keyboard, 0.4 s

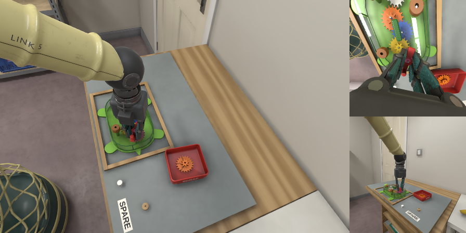R -86 513 319, 1 100 1, 99 -1 -14, 17. Camera 594, 5 81 58, 100 -6 0

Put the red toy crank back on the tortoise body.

> d1 f2 s1 x17
